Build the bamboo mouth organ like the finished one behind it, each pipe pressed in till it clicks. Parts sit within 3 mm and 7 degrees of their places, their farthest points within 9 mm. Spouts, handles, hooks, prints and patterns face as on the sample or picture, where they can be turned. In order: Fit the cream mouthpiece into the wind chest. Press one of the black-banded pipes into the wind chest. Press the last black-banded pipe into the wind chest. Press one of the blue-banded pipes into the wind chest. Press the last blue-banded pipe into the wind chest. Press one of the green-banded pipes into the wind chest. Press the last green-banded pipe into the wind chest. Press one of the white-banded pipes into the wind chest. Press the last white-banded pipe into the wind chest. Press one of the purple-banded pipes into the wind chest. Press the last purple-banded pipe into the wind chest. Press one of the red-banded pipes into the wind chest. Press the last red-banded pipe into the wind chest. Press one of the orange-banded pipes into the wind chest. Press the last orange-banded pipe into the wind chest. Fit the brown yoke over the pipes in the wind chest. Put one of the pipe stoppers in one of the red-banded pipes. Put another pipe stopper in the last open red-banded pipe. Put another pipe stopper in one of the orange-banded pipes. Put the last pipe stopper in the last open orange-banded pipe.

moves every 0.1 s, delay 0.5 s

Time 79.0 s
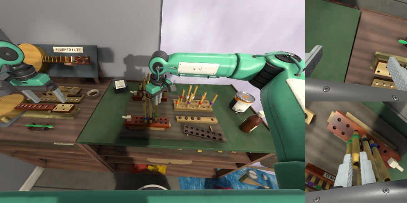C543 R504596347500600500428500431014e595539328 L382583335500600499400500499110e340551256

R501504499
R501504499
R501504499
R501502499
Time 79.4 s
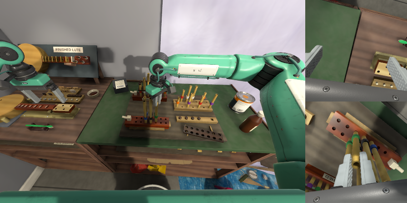C543 R504598347500600500428500431014e596539329 L382583335500600499400500499110e340551256

hold
hold
R501502499
R502506500
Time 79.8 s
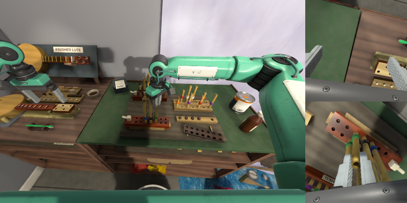C543 R504600347500600500428500431014e595541329 L382583335500600499400500499110e340551256

R502509500
R502510499
R501514499
R501519499
R502520499
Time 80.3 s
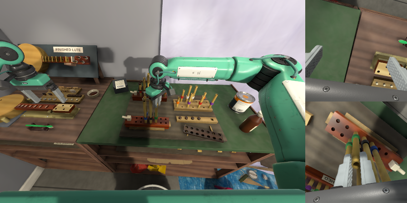C543 R504601347500600500428500431014e595541329 L382583335500600499400500499110e340551256

R502518500
R502510499
R502503499
R502501498
